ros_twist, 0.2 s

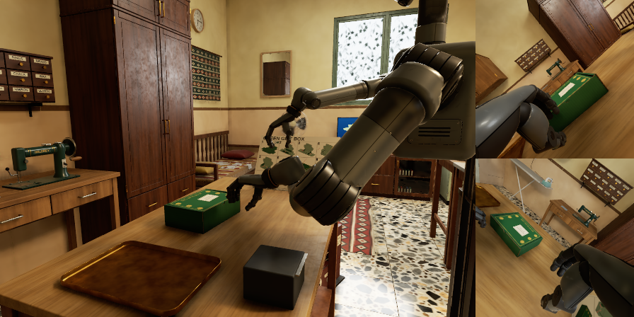R 530 -316 260, -4 5 -100, 98 19 -3, 47, tips 17 13 124, 26 77 125, 6 76 125, -15 76 121. L 552 16 100, 43 -4 -90, -89 13 -43, 35, tips 17 -21 123, 26 -72 124, 6 -73 125, -15 -73 121. Camera 149 899 400, 42 -89 -15, -91 -42 -1

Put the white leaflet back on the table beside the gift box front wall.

right_twist: {linear: {x: 0.001, y: -0.131, z: 0.125}, angular: {x: 0.03, y: 0.12, z: -1.01}}
right_gripper: {position: 0.043}
right_thumb: {thumb_x: 0.000, thumb_y: -0.013, thumb_z: -0.005}
right_index: {index_x: 0.003, index_y: 0.007, index_z: 0.000}
right_middle: {middle_x: 0.000, middle_y: -0.012, middle_z: 0.000}
right_ring: {ring_x: 0.002, ring_y: -0.020, ring_z: 0.000}
left_twist: {linear: {x: -0.040, y: 0.179, z: 0.132}, angular: {x: 0.10, y: 0.23, z: -0.29}}
left_gripper: {position: 0.035}
left_thumb: {thumb_x: 0.000, thumb_y: 0.000, thumb_z: 0.000}
left_index: {index_x: 0.000, index_y: 0.000, index_z: 0.000}
left_middle: {middle_x: 0.000, middle_y: 0.000, middle_z: 0.000}
left_ring: {ring_x: 0.000, ring_y: 0.000, ring_z: 0.000}
